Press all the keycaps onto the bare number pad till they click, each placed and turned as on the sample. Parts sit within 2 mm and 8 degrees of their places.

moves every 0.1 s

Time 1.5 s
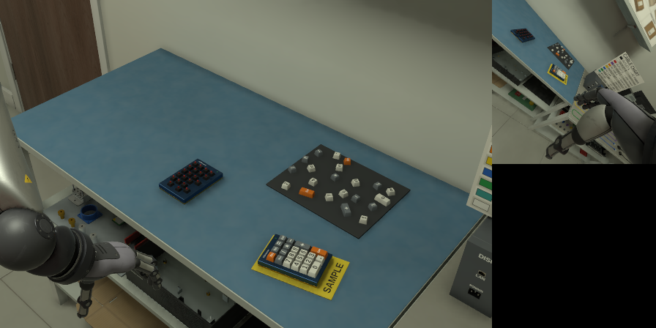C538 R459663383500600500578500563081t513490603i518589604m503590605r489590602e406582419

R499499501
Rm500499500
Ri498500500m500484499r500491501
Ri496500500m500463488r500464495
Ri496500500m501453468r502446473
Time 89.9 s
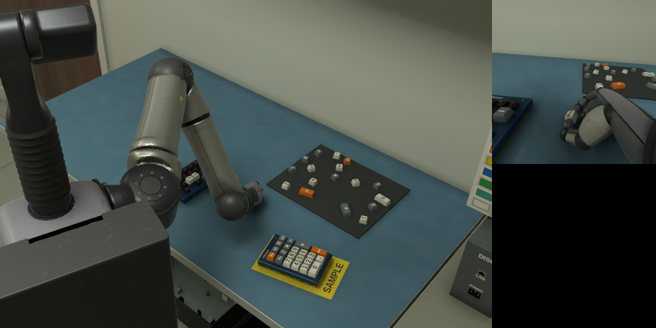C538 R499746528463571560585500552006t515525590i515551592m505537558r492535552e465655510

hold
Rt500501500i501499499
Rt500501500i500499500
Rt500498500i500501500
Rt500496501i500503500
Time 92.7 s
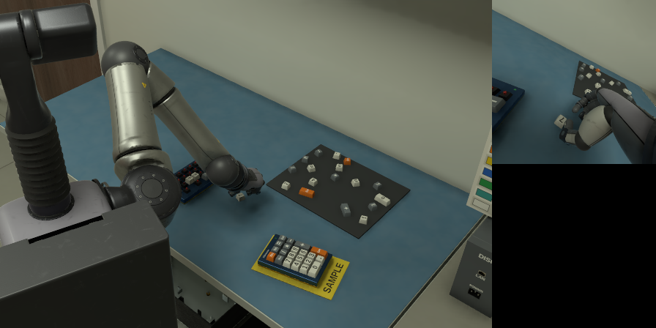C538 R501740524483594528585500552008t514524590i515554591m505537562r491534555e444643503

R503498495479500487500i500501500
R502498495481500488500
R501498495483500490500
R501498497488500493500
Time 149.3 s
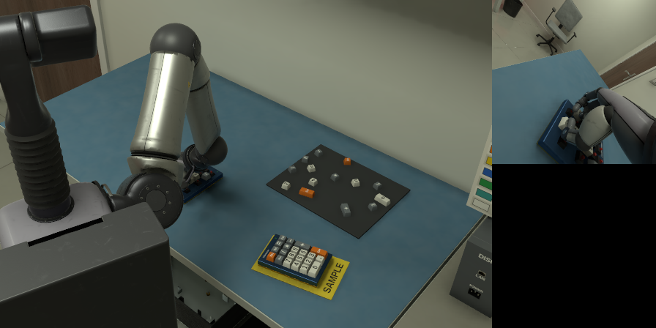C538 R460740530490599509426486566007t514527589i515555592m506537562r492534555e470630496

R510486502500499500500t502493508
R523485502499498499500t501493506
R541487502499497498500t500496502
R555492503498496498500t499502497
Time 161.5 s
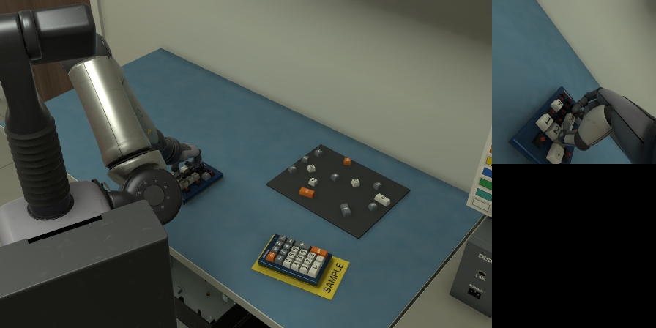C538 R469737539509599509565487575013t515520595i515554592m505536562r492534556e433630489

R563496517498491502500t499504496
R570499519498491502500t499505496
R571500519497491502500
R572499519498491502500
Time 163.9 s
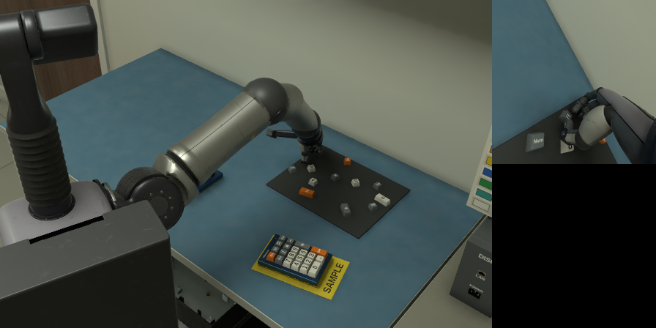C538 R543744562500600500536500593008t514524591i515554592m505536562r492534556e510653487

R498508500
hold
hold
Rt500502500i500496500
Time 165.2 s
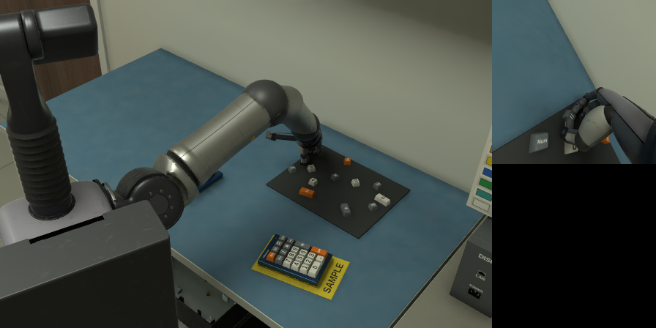C538 R543745562500600500536500593005t515526590i515550591m505536559r492534553e510654488

R496480499500496500500
R492477498500491500500
R488477497500487500500
R484480496500482500500e509491483
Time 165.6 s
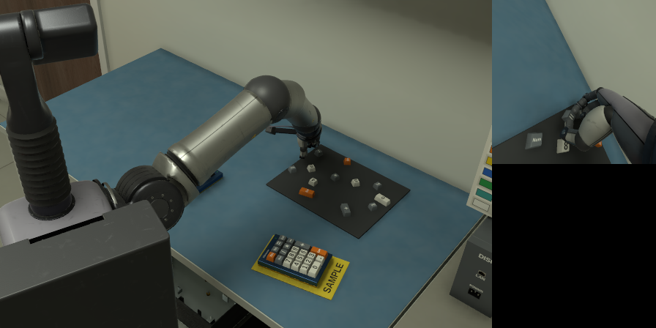C538 R541739561500600500529500596005t515525591i516550591m505537558r492535551e511650485

R481484495500478500500e505492488
R479490495500475500500e502494493
R478494495500474500500e500496497
R478497495500473500500e500499499
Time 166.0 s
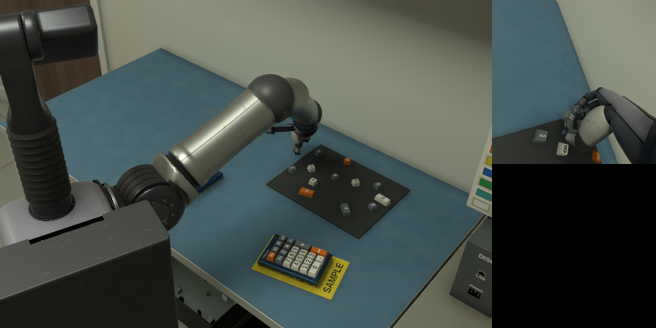C538 R535735560500600500505500600005t515525591i516550591m505536558r492535551e513647481

R477498495500473500500
R478499495500473500500e500501500
R477499495500473500500e498501504
R478499495500474500500e496501507
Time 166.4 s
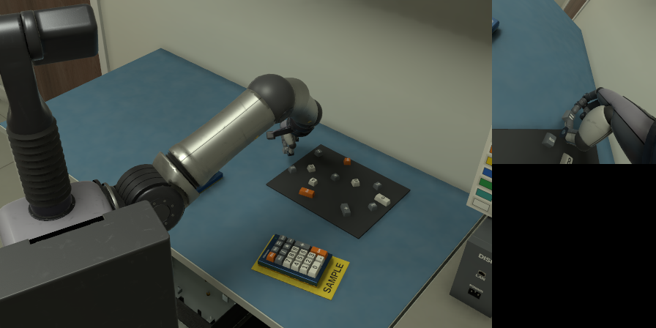C538 R529735558500600500476500597005t515525591i516550591m505536558r492535551e513647481

R478499495500474500500e493500509
R478499495500474500500e492501510
R477499494500473500500e491501512
R477499495500473500500e491502512
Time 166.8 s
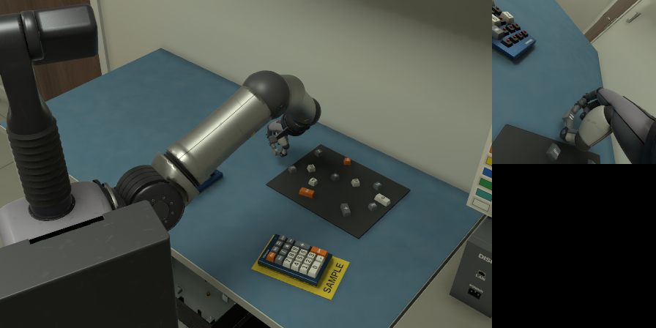C538 R522735557500600500450501587005t515525591i516550591m505536558r492535551e510647484

R477499494500474501500e493503510
R477500495500474501500
R478500494500474501500
R478499494500474500500
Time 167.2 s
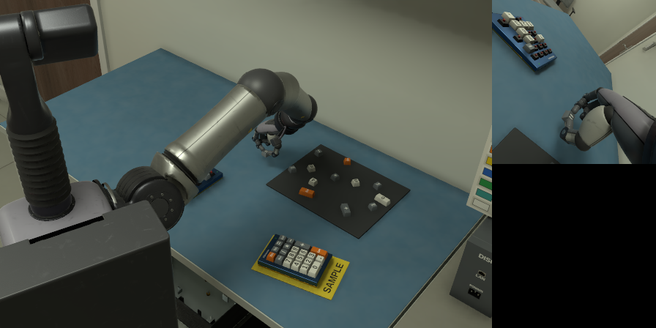C538 R515735555500600500428500569005t515525591i516550591m505536558r492535551e508648487

R478499494500474500500
R478499494500474500500
R478499494500474500500
R478499495500474500500
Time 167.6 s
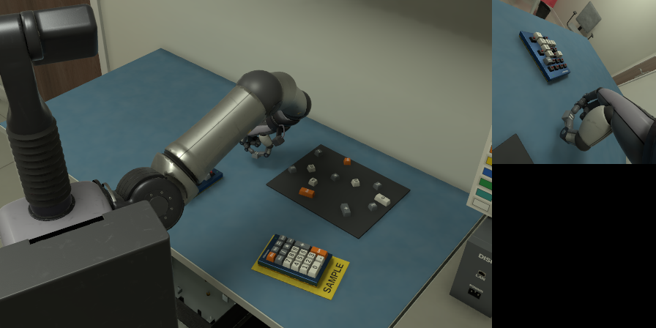C538 R508735553500600500411500546005t515525591i516550591m505536558r492535551e508650488

R478499495500474500500
R478499495500473500500
R477499494500473500500
R477499494500474500500t501503499i500498500
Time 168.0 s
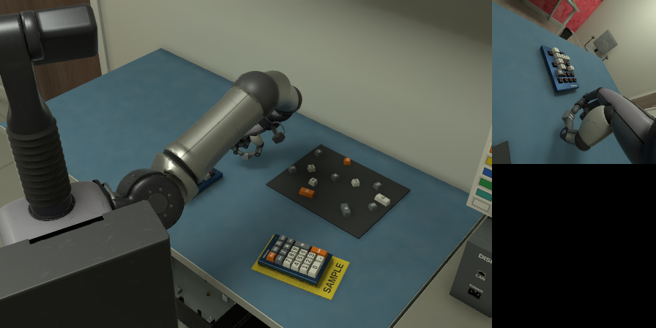C538 R502735552500600500402500519005t515525591i516550591m505536558r492535551e506652491

R477499494500474500500
R478499494500474500500
R478499494500474500500
R478499494500474500500
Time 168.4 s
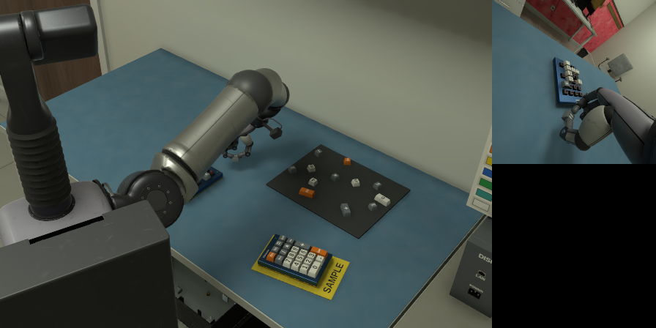C538 R495735550500600500400500491005t515526591i515550592m505536558r492535551e503653494

R478500494499474500500
R477499494499474501500
R477499495499474500500
R478499494500474500500
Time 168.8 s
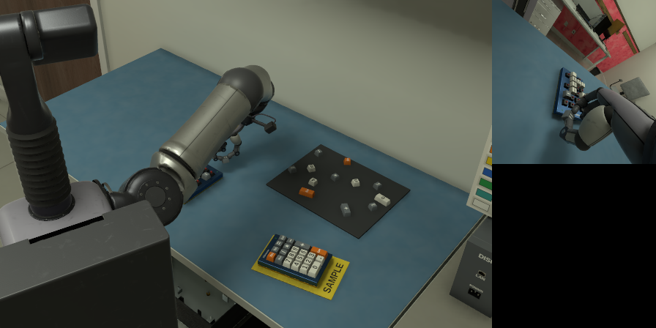C538 R488735549500600500407500464005t515526591i515550592m505536558r492535551e498653498

R478499494500473500500
R478500494500473500500e479499512
R478500495500474500500
R480502495500478500500
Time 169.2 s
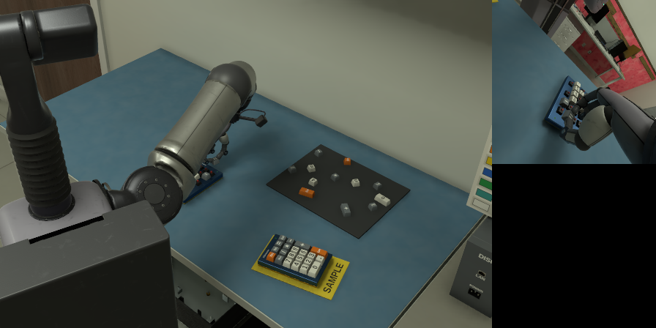C538 R482735547500600500421500439005t515526591i515550592m505536558r492535551e492653501

R484504496500482500500
R489505496500487500500
R493505497500491500500
R495504498
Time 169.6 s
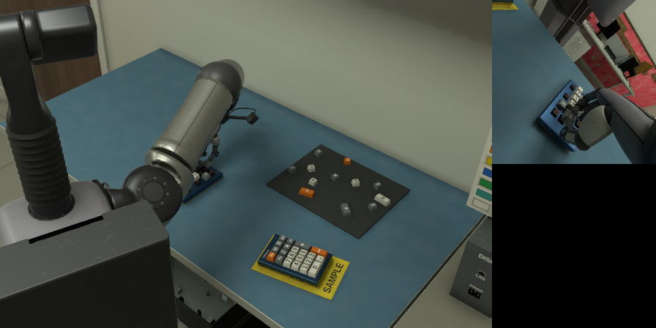C538 R478737546500600500432500426005t515526591i515550592m505536558r492535551e488654503

hold
hold
hold
hold
R499501500t499502499
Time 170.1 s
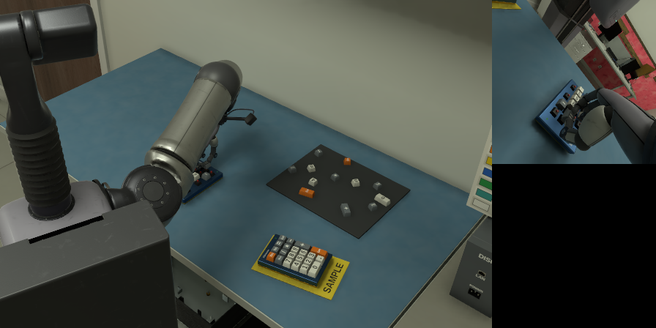C538 R477738546500600500434500425005t515526591i515550592m505536558r492535551e488654504

R498503500500499500500
R498506500
R499508500m500500501r500500501
R499508500i500499499
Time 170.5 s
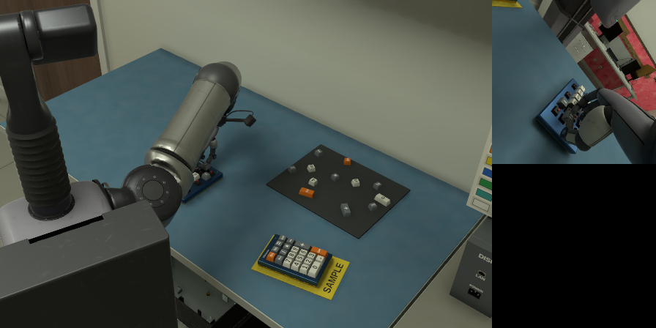C538 R477739546500600500434500425005t514526591i515550592m505536558r492535551e487655505

R499507499t500501499
Rt500501500i500499500
R500502499t500499500i500501500m500500499r500500499
Rt500497500i500502500
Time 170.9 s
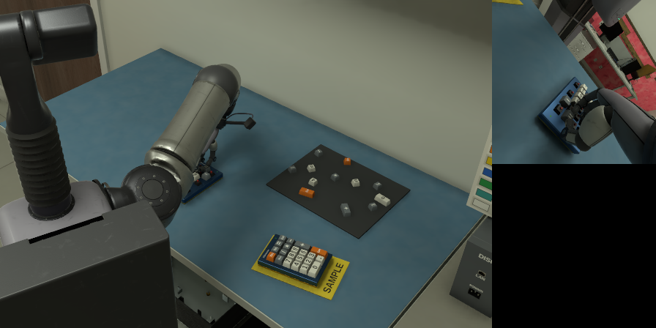C538 R477741546500600500434500425005t514526590i515550592m505536558r492535552e487656505

Rt500497500i500503500
hold
R499499499t500501500
R498495500t500501500i499503501
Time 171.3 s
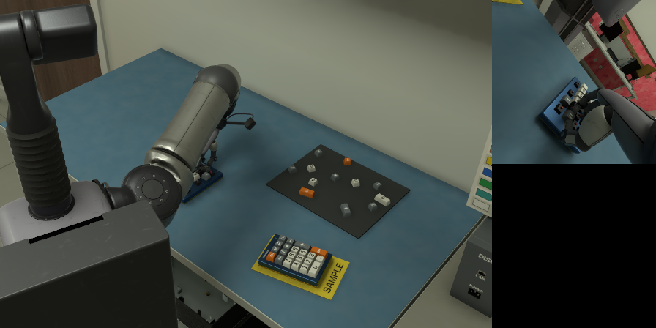C538 R477741546500600500434500425008t514523590i515552591m505536558r492535551e487657505

R497491501
R497491501
R497493501i500502500m500500501r500500501
Ri500501500m500500503r500499503
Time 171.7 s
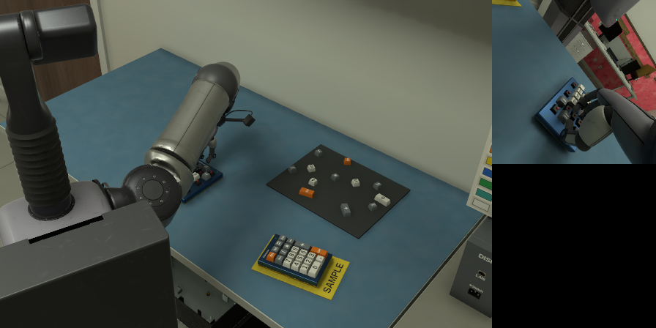C538 R476739547500600500434500425009t514524590i515555592m505536558r492535551e487656505

Rm500500504
Rr500499503
Ri500499500m500500502
R499499498499500501500
R497499492495500505500t500501500
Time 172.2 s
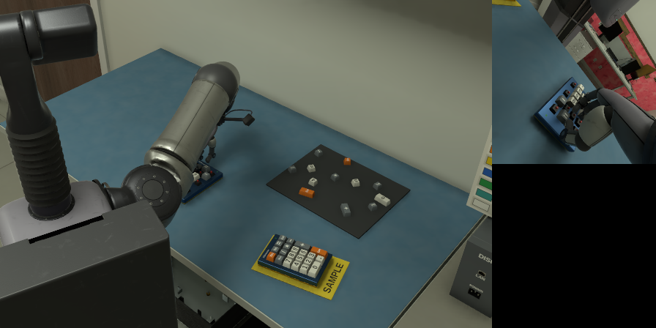C538 R476739547500600500434500425009t514524590i515554592m505536562r492533555e487656505

R496500487490500510500
R496502487490500509500
R498506492
R499510496497500503500
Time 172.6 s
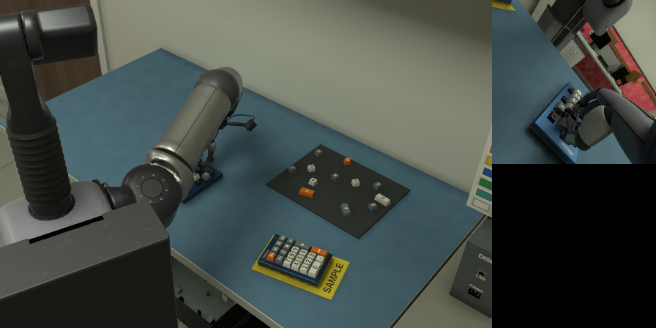C538 R475740544492599491435487425008t514525590i515554592m505536562r492533555e487659506

R500513498
R500513498
Rt501499503
R499510498t501498504
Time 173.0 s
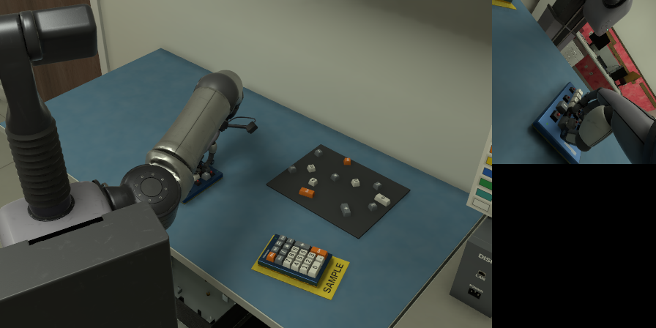C538 R475741544491599491435487425006t514526587i515554592m505536562r492533555e487661506

Rt501497505
Rt501497506
hold
R499508497t501496507
R499500497t501495507
R501491497499501500500t501495507
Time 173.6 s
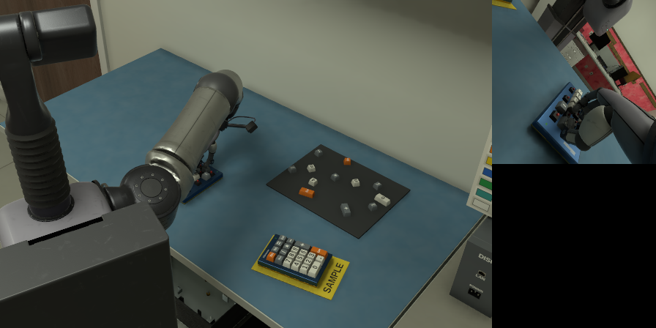C538 R475740544491599491435487425007t514526589i515554592m505536562r492533555e487661506

R507486496499504500500t501494507
R516485494501509501500
R528487491502516501500t500498501
R538492488503521502500t500502497
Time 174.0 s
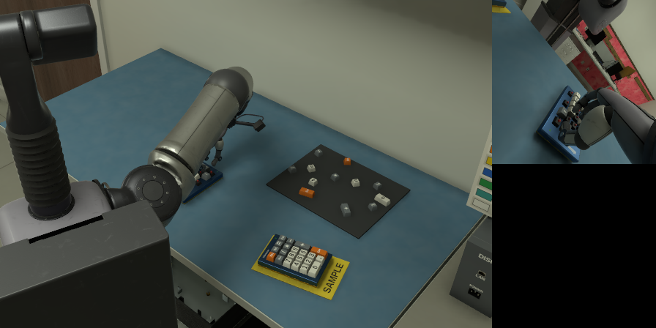C538 R480736542489599493428487432012t515521595i515554592m505536562r492533555e492657503

R544496486504525501500t499503496e540492472
R546499486504526501500e539494468
R546500485505527501500t500502498e535493468
R546500485505527501500t500501499e529493471
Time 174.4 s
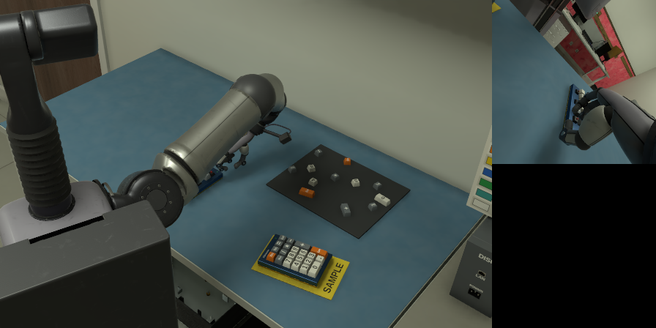C538 R495736539487599501412489454008t515524591i515554592m505536562r492533555e505655493

R546501484505526500500e520490476
R546500485504526500500e511488483
R547500485504527499500e504486489
R547500486504527498500e500487493
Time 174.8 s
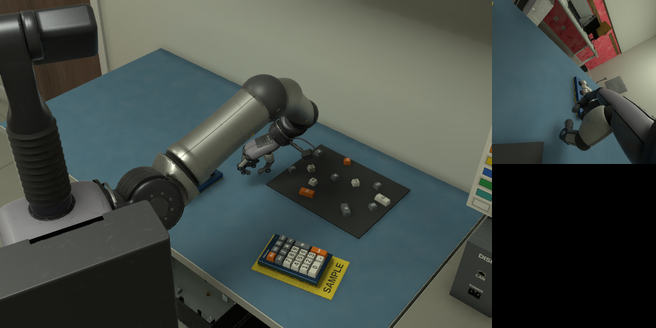C538 R509736535488599509402490481008t515525590i515554592m505536562r492533555e510651487

R548499486505527498500e498490496
R548499486505527498500e498493497
R548499486505527497500e499496498
R547499486504527497500e501499499
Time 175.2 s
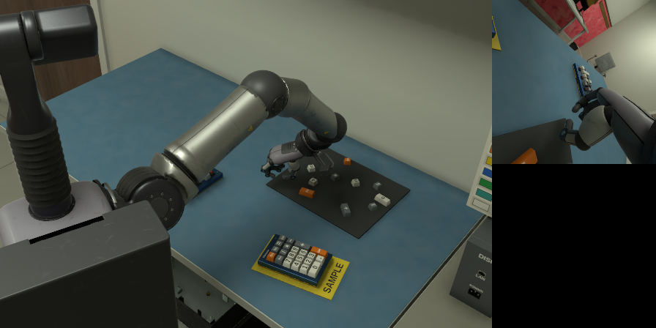C538 R525736531493598517401492509008t515525590i515554592m505536562r492533555e509648486

R547499487504527496500e502501499
R547499487504527496500e503504500
R546500487504527496500e503506500
R546500487504527496500e505507498
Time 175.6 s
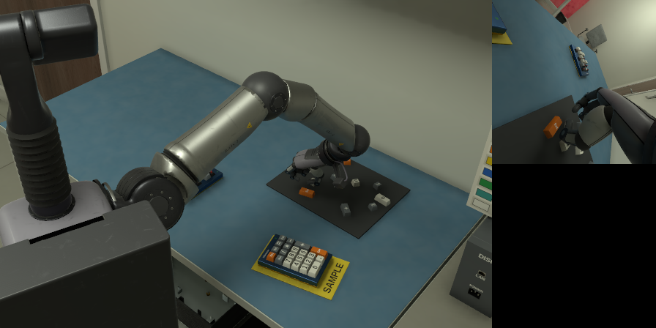C538 R540736528502598521407494537008t515525590i515554592m505536562r492533555e510648485

R546500487503527496500e505509499
R546499487503527496500e506509498
R546499487503527495500e506509498
R546499488502527495500e505510499
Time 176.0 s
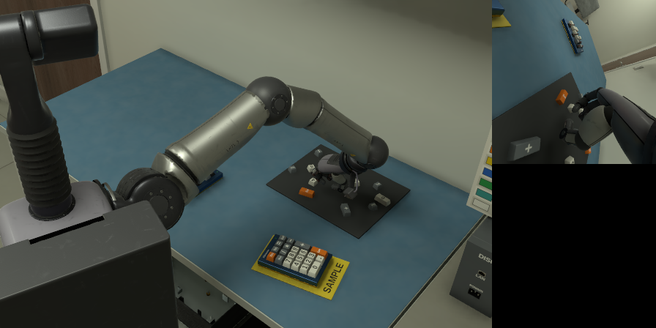C538 R555736524513597522422496562008t515525590i515554592m505536562r492533555e512651485

R546500488502527495500e504512500
R546500488502527495500
R546501488502527495500
R545504488501526495500
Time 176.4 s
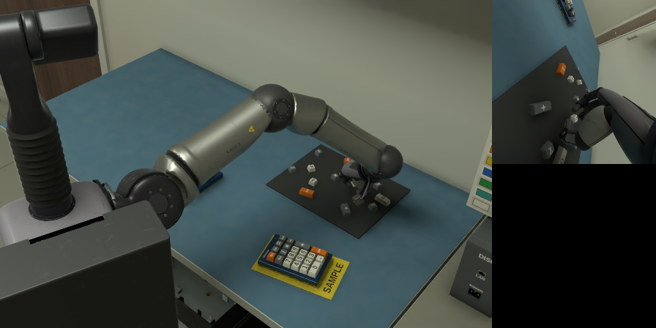C538 R570736521523595519443498582008t515525590i515554592m505536562r492533555e513654484

R539507490501523495500
R532510491500519496500
R522511494500514497500
R514509496500509498500
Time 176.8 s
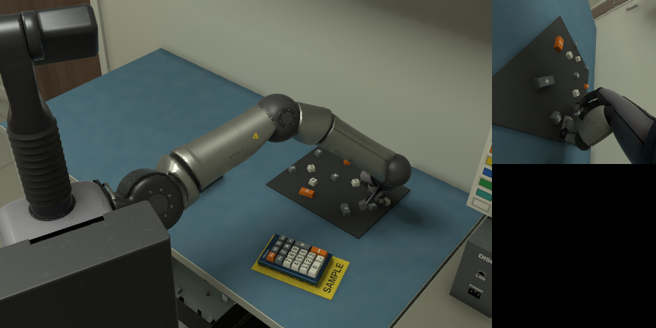C538 R580740518530594514460500592008t515525590i515554592m505536562r492533555e516659483

R507507498
R503504499
R500502500500501499500
hold
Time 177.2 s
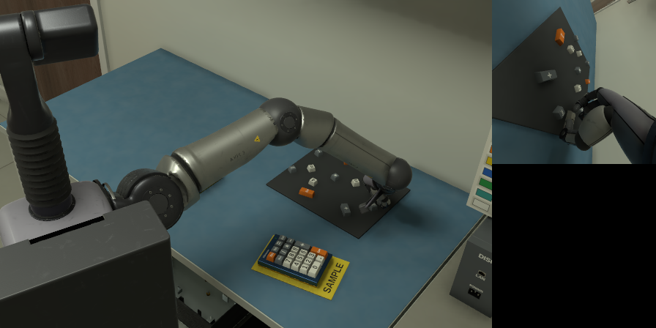C538 R582741518531594513463500593008t515525590i515554592m505536562r492533555e517660482

hold
hold
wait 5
R496504499
R493509498
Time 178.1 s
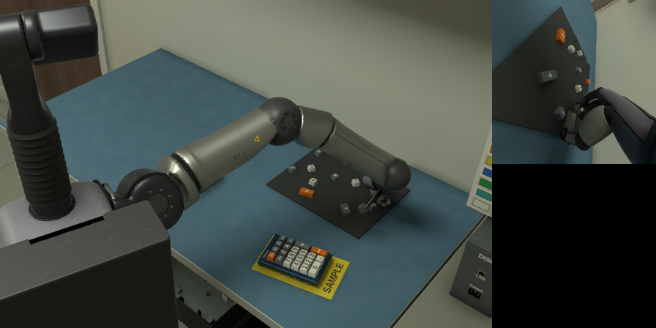C538 R581742518532594513463500593008t515525590i515554592m505536562r492533555e517660482

R493512498
R495512498
R497508499
hold
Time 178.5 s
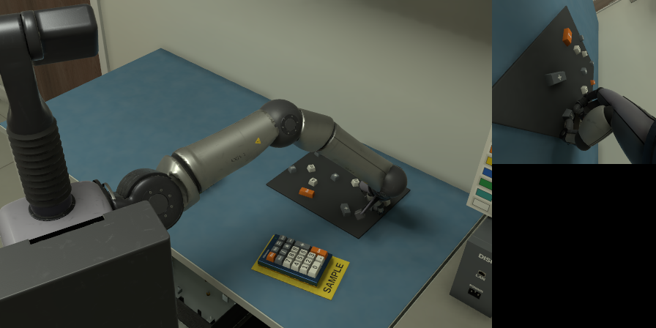C538 R580746517532594513463500593008t515525590i515554592m505536562r492533555e517661482

hold
Rt500503500i501495500
Rt500504500
Ri501495500
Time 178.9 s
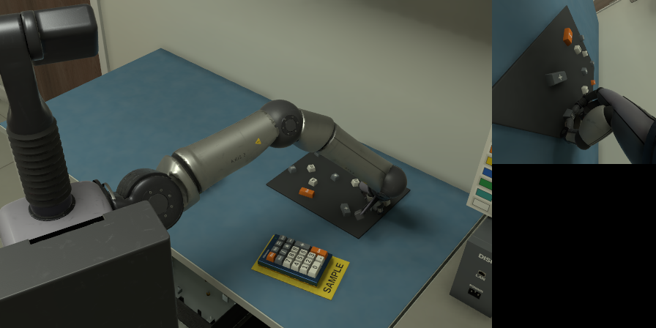C538 R580746517532594513463500593005t514526591i515551592m505536562r492533555e517661482

Rt500499500i500499499
Rt500501499i500497498m500500499r500501499
R499496500i500498498m500500498r500500498
R499492500t500503499i500497499m500500497
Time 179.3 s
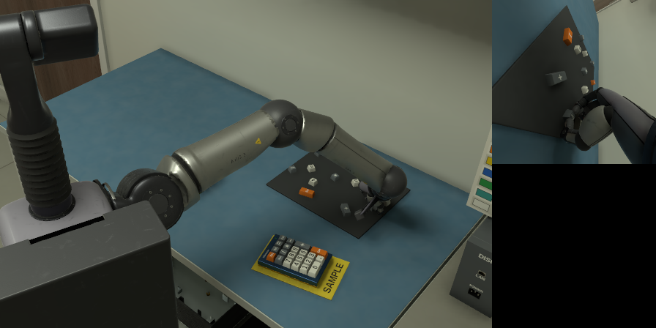C538 R580745517532594513463500593005t514526590i515550592m505536561r492534554e517661482

R496485501500498500500r500500498
R493480501500496500500m500500498
R485478503500492500500r500501498
R477477505500487500500m500501498
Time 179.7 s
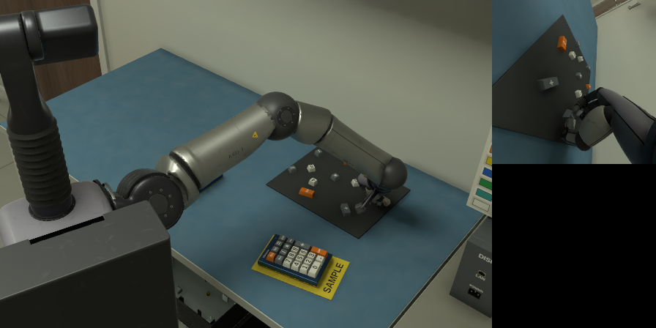C538 R578740518531594514459500591005t514526591i515550592m505536558r492534552e516658483

R468481508500482500500
R462485509500478500500
R458491511500476500500
R456495511500474500500
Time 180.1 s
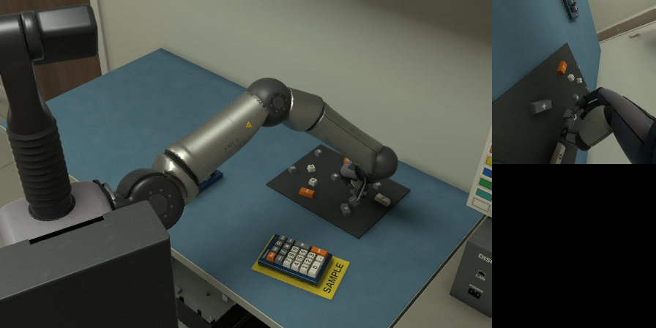C538 R567736521527594521439500579005t514526591i515550592m505537557r492535551e512652485

R455497511500474500500
R455499511500474501500
R456499511500474501500
R456499511500474501500
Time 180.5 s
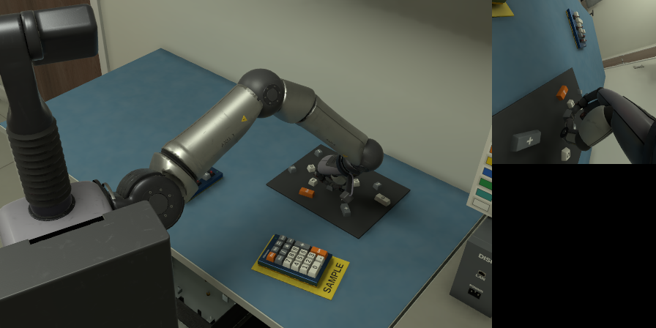C538 R553735524520594528420500559005t514526591i515550592m505537557r492535551e508648487

R456499511500474500500
R456499512500474500500
R456499512500474500500
R456499512500474500500e494492501
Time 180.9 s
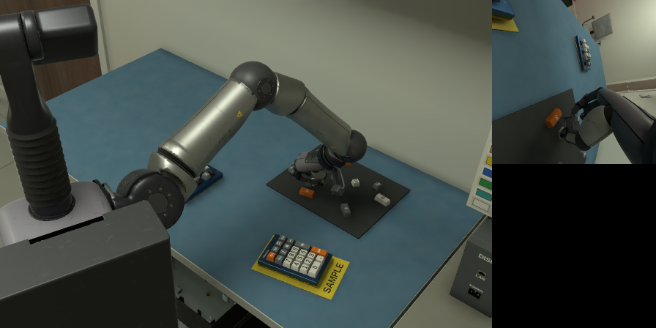C538 R539735528512594532406500535005t514526591i515550592m505537557r492535551e505645489

R456499511500474500500e499491495
R456499512500474500500e503491491
R457498512500474500500e503493492
R457498512500474500500e502496496
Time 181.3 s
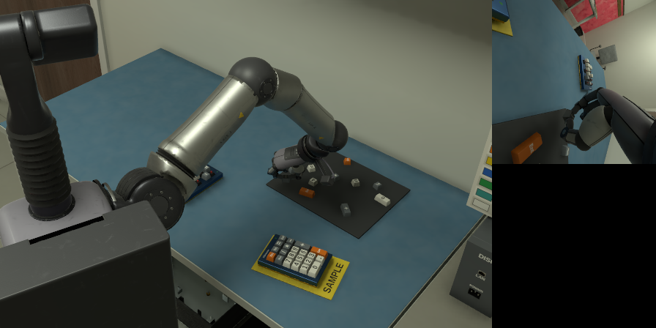C538 R525735531503594534400500508005t514526591i515550592m505537557r492535551e504642487

R457499512500474500500e500498499
R456499512500474500500e497500503
R456499512500474500500e496502505
R456499512500474500500e494503508
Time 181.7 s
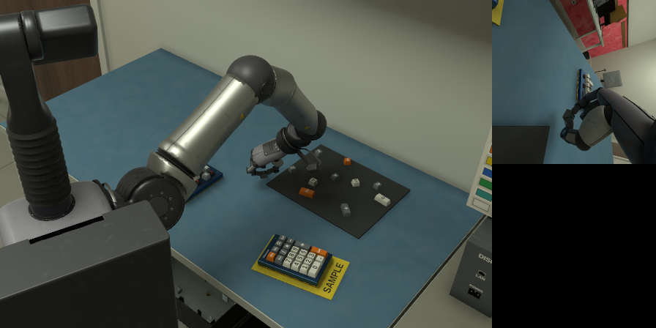C538 R512735535493594534402500480005t514526591i515550592m505537557r492535551e504641487

R457499512500474500500e492504510
R457499512500474500500e491505512
R456499512500474500500e489506514
R456499512500474500500e489507514
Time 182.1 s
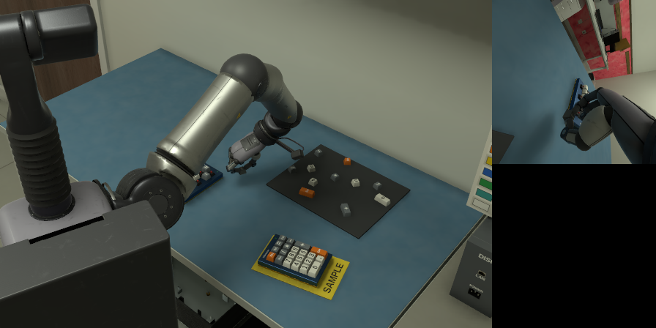C538 R498735539484594531412500453005t514526591i515550592m505537557r492535551e501642490

R456499512500474500500e492510513
R457499512500475500500e496513512
R462501511500478501500e500515509
R469503509500482500500e501516508
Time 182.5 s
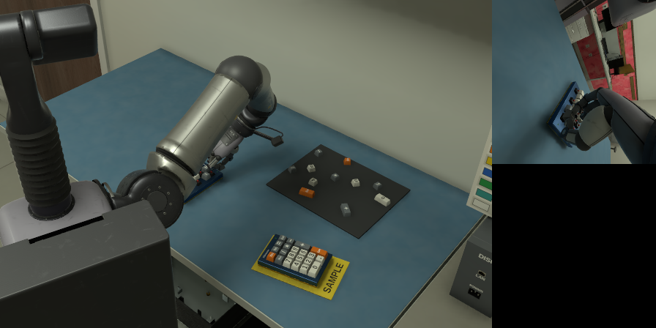C538 R485736542477594525427500432005t514526591i515550592m505537557r492535551e499645494

R478504506500488500500e502514506
R486504504500492500500e503512503
R492503502e505509500
Re506507499
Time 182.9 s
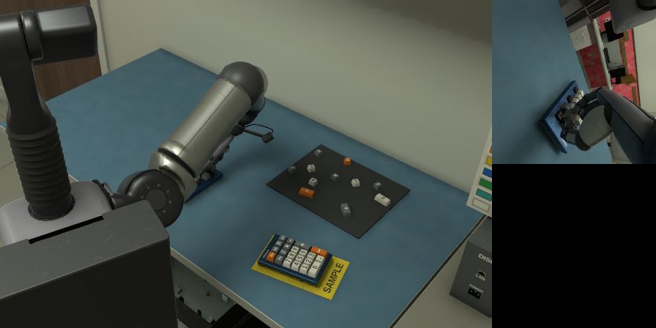C538 R480737543474594523433500425005t514526591i515550592m505537557r492535551e499649495

hold
R499500499
hold
hold
hold
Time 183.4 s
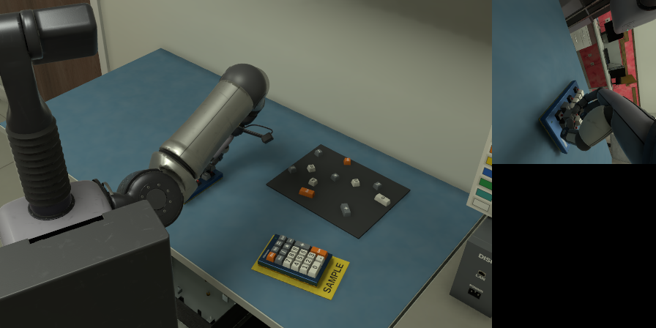C538 R480737543474594523434500425005t514526591i515550592m505537557r492535551e500650495

R500501499500501500500t501502498i500498499
R500503499t501502499m500499501e505504497
R500505499i500499500r500500501e507507496
R500505499501501500500e508508497
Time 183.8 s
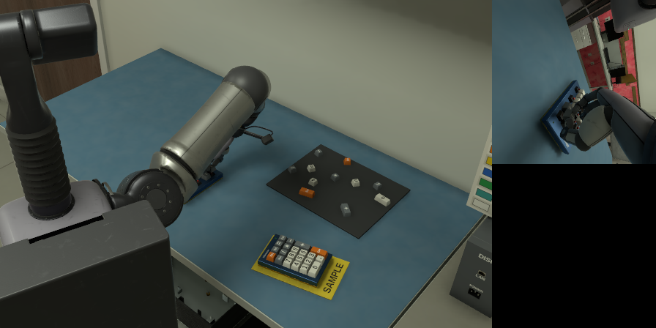C538 R480738543474594523433500426005t515526590i515550592m505536558r492535551e501651495

R500505499m500500501e508508497
R499503499t500501499e507507497
R499502499t500501500i500499500
Rt500499500i500501500m500500499
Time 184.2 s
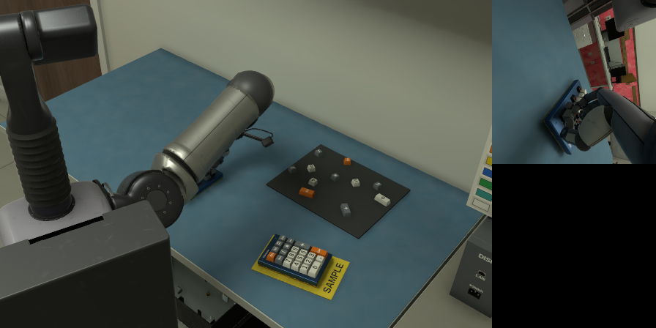C538 R480740543474594524433500426005t515526590i515550592m505536558r492535552e504653494

Rt500498500i500503500
Rt500497500
hold
Rt500499500
